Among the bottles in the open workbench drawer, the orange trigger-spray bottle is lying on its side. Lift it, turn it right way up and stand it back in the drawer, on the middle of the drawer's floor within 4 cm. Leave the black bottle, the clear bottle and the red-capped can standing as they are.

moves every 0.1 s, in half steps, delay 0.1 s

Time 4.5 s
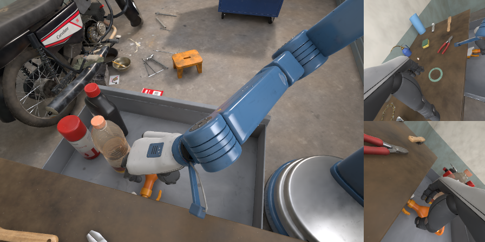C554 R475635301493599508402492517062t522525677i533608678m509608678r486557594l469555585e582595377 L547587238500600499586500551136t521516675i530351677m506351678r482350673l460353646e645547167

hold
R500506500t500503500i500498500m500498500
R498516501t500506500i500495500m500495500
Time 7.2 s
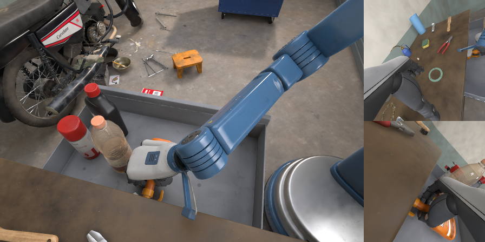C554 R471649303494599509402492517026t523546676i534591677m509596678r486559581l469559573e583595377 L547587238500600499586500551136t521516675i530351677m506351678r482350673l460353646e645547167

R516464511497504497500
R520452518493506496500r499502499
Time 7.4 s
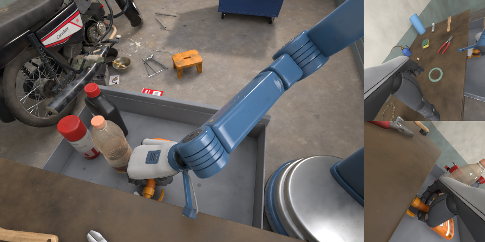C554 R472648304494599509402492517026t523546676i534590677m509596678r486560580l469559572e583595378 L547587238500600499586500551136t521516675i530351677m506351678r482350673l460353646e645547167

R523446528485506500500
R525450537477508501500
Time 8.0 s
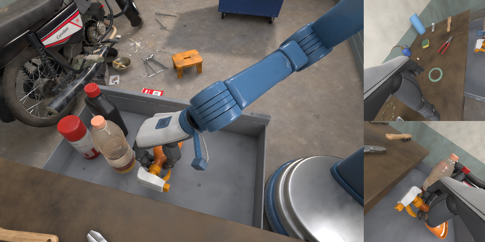C554 R479634314492598482403496526024t523547675i534589677m509595678r485561579l469560572e596597396 L547587238500600500586500551136t521516675i530351677m506351678r482350673l460353646e645547167

R518466530466508509500
R514468517466510511500
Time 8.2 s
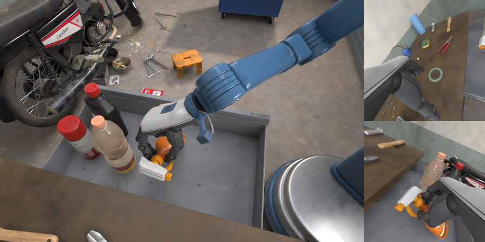C554 R480630318488594469404498529024t522547675i533589677m509595678r485561579l469560572e603598401 L547587238500600500586500551136t521516675i530351677m506351678r482350673l460353646e645547167

R512474501466510511500
R507478490467512511500
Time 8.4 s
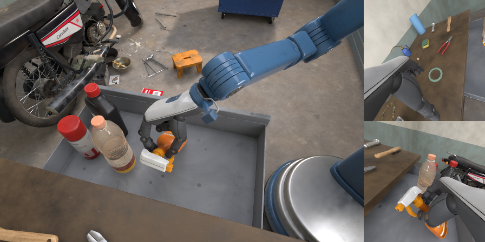C554 R481627318484589458406498533024t522547675i533588677m509595678r485561579l469560572e609600402 L547587238500600500586500551136t521516675i530351677m506351678r482350673l460353646e645547167

R505482485469512514500
R505480483466512515500
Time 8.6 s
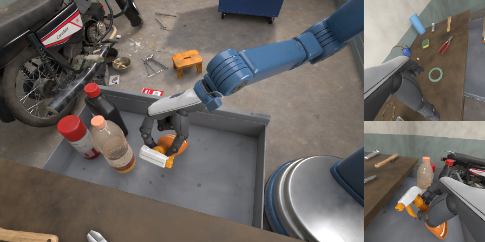C554 R481625316478582448407499537024t522547675i533589677m509595677r485561579l469560572e615602400 L547587238500600500586500551136t521516675i530351677m506351678r482350673l460353646e645547167

R505480485466512515500
R504480487467514513500e549520460
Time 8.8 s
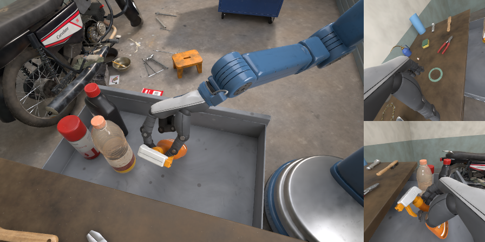C554 R481623315473576441408499540024t522547675i533589677m509595677r485561579l469560572e618604399 L547587238500600500586500551136t521516675i530351677m506351678r482350673l460353646e645547167

R500478487468514516500e547520454
R497476491470516518500e546520445
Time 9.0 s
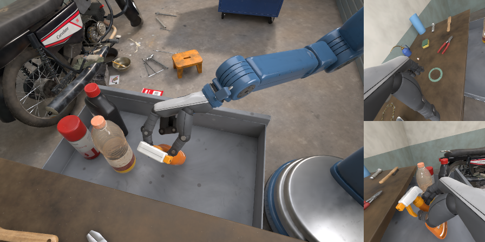C554 R480620313465565432411500545023t521547675i533588677m509594677r485561579l469560572e626607393 L547587238500600499586500551136t521516675i530351677m506351678r482350673l460353646e645546167

R492474493472516519500t503519494i499492497m499488496e539518445
R488470497472516519500e528512456
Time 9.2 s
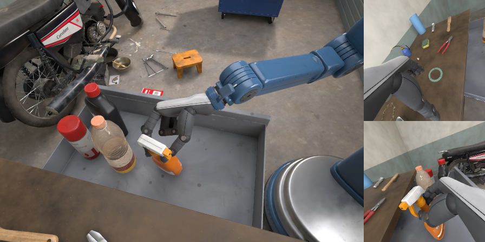C554 R479618312458554427414500550022t520548675i533588677m509594677r485561579l469560572e631608388 L547587238500600499586500551136t521516675i530351677m506351678r482350673l460353646e645547167

R488470499472516519500e520510460
R490474499474516517500e517510455
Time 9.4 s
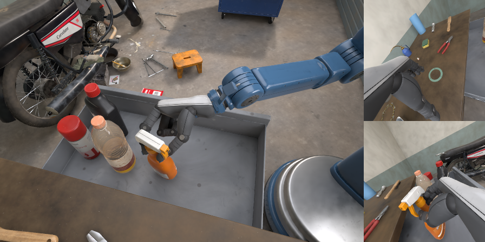C554 R477614311450543425416499555021t520548675i533587677m509594677r485561579l469560572e634609385 L547587238500600499586500551136t521516675i530351677m506351678r482350673l460353646e645547167

R492478498481512513500
R495484496489508509500t505520494i499493498
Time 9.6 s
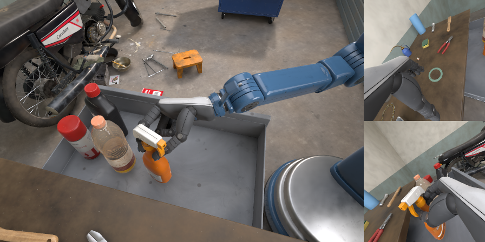C554 R475611311444533424419500559021t520548675i533587677m509594677r485561579l469560572e636610381 L547587238500600499586500551136t521516675i530351677m506351678r482350673l460353646e645547167

R499490498494504505500
R502494499498502501500
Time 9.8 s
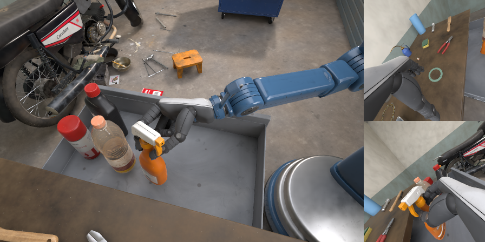C554 R474610311442529424421500561021t521548675i533588677m509594677r485561579l469560572e637611378 L547587238500600499586500551136t521516675i530351677m506351678r482350673l460353646e645547167

hold
hold
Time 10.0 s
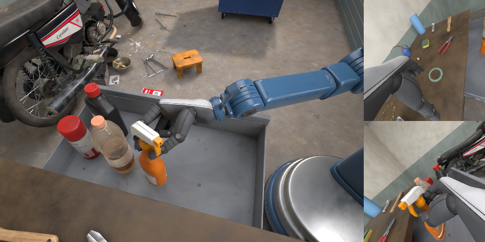C554 R474610311441529424421500561021t521548675i533588677m509594677r485561579l469560572e637611377 L547587238500600499586500551136t521516675i530351677m506351678r482350673l460353646e645547167

R502500501504500501500
R502508499508500500500
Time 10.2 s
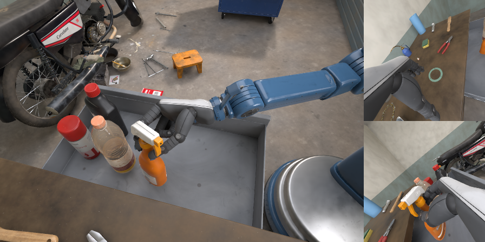C554 R474610311441529424421500561021t521548675i533588677m509593677r485561579l469560572e637611377 L547587238500600499586500551136t521516675i530351677m506351678r482350673l460353646e645547167

R502520499515500498500
R503526497519500499500
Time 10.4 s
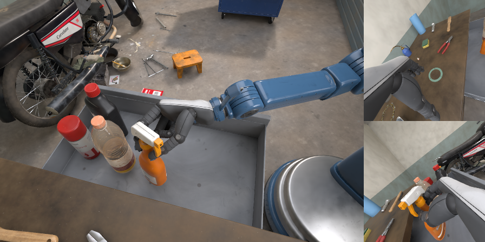C554 R474612311441532426421497561021t521548675i533588677m509593677r485561579l469560572e637611377 L547587238500600499586500551136t521516675i530351677m506351678r482350673l460353646e645547167

R502528499515500498500
R504522499509500498500
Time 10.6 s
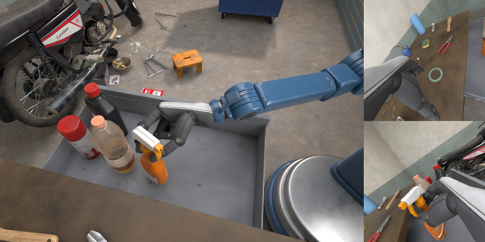C554 R474615311441537428421494561021t521548675i533588677m509593677r485561579l469560572e637611376 L547587238500600499586500551136t521516675i530351677m506351678r482350673l460353646e645547167

R504512499
R504506499502500501500
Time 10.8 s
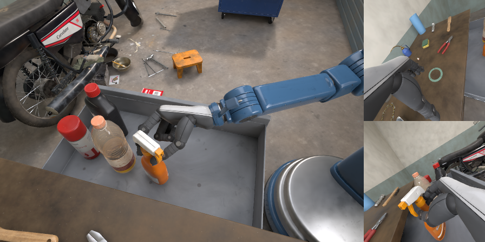C554 R474619311442540429421492561021t521548675i533588677m509593677r485561579l469560572e638611375 L547587238500600499586500551136t521516675i530351677m506351678r482350673l460353646e645547167

hold
hold
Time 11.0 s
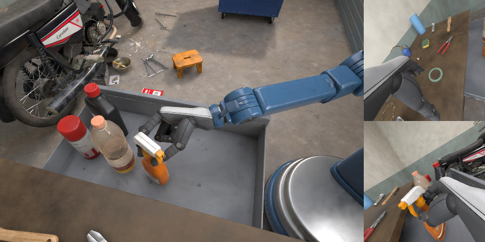C554 R474620311442540429421492561021t522548675i533588677m509593677r485561579l469560572e638611375 L547587238500600499586500551136t521516675i530351677m506351678r482350673l460353646e645547167

R504500501t503515495i499494498m500491497
R504502501t501505499i500498500m500497500
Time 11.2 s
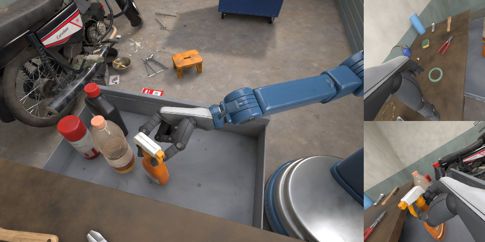C554 R474620311442540429421492561021t522548675i533588677m509593677r485561579l469560572e638611375 L547587238500600499586500551136t521516675i530351677m506351678r482350673l460353646e645547167

R505502504502500499500t500499500i500501500m500501500
R505504504
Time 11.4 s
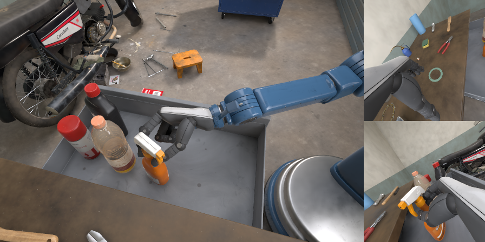C554 R475620311442540429421491561023t522546676i533588677m509594677r485561579l469560572e638611375 L547587238500600499586500551136t521516675i530351677m506351678r482350673l460353646e645547167

R503506503t499500500i500501500m500501500
R505506504501500498500t499500500i500501500m500501500
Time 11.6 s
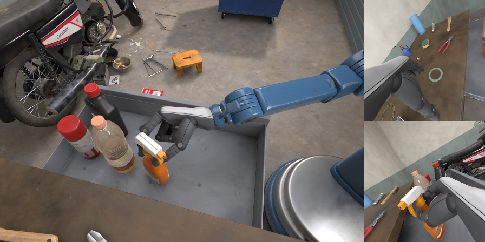C554 R475620311442541430421491560026t523545676i533589677m509595677r485561579l469560572e638611375 L547587238500600499586500551136t521516675i530351677m506351678r482350673l460353646e645547167

R511502512t498498500i500503500m500503500
R519498520t498490500i500508500m500507500r500498503l501498503e508496521
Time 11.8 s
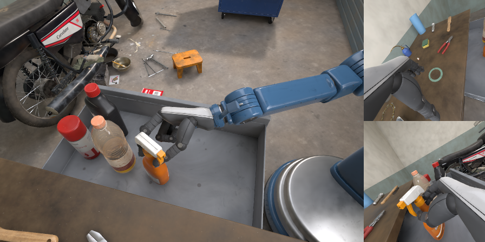C554 R475621312442541430421492560028t523545676i533591677m509597677r485561579l469560572e639611376 L547587238500600500586500551136t521516675i530351677m506351678r482350673l460353646e645547167

R530490534t498484500i500512500m500512500r501496505l500498504e519494535
R539476545t499480500i500513501m500513500r500497510l501497508e526492547
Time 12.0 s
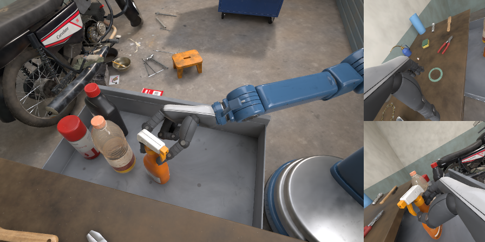C554 R478620315442541430421492561042t521537676i533597677m509602677r486559582l469558575e641610380 L547587238500600500586500551136t521516675i530351677m506351678r482350673l460353646e645547167

R543456550t500487501i500511501l500499505e529490557
R545438551499500502500r500500506e522484573
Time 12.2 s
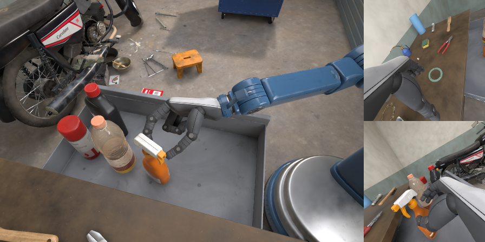C554 R482616321442541430421492561061t521525676i533605678m509610677r486558589l469556580e645609386 L547587238500600500586500551136t521516675i530351677m506351678r482350673l460353646e645547167

R544424549t500499500m500500501r500500503l501500502e516480580
R539422545m500498501r500500503l501500502e512478572
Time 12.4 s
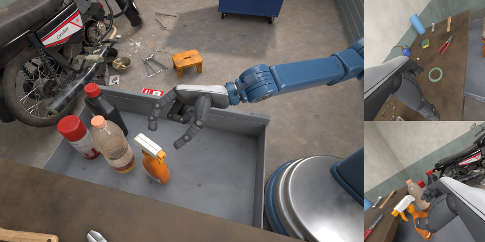C554 R487609326441541430421492561065t521524677i533608678m509611678r486558591l469557580e648607394 L547587238500600500586500551136t521516675i530351677m506351678r482350673l460353646e645547167

R530436534498498501500i500501500m500497500r500500503l501500502e507482552
R520456523l500500502e504488535
